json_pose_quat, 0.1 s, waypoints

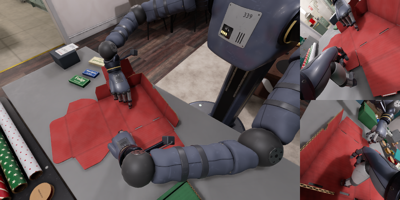R 544 -122 16, 1 1 -100, 9 100 1, 54, tips 15 -2 124, 15 92 126, 7 44 74, -10 40 66, -22 39 59. L 628 97 9, 1 -14 -99, -9 99 -14, 25, tips 16 -19 106, 16 -75 108, 6 -43 74, -10 -40 66, -22 -39 60. Base. Camera 644 337 526, -28 -59 -75, -88 47 -5
{"right": {"position": [0.544, -0.122, 0.016], "rotation": [0.005, 0.046, 0.999, 0.004], "gripper": 0.054, "thumb": [0.015, -0.002, 0.124], "index": [0.015, 0.092, 0.126], "middle": [0.007, 0.044, 0.074], "ring": [-0.010, 0.040, 0.066], "little": [-0.022, 0.039, 0.059]}, "left": {"position": [0.628, 0.097, 0.009], "rotation": [0.002, -0.044, 0.997, -0.069], "gripper": 0.025, "thumb": [0.016, -0.019, 0.106], "index": [0.016, -0.075, 0.108], "middle": [0.006, -0.043, 0.074], "ring": [-0.010, -0.040, 0.066], "little": [-0.022, -0.039, 0.060]}, "base": [0.000, 0.000, 0.000]}

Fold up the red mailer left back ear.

{"right": {"position": [0.543, -0.124, 0.000], "rotation": [-0.001, 0.046, 0.999, -0.001], "gripper": 0.053, "thumb": [0.015, 0.002, 0.125], "index": [0.015, 0.095, 0.125], "middle": [0.007, 0.044, 0.073], "ring": [-0.010, 0.041, 0.066], "little": [-0.021, 0.039, 0.059]}, "left": {"position": [0.631, 0.097, 0.008], "rotation": [-0.001, -0.042, 0.997, -0.065], "middle": [0.006, -0.043, 0.075], "ring": [-0.010, -0.041, 0.066], "little": [-0.021, -0.040, 0.060]}, "base": [0.000, 0.000, 0.001]}
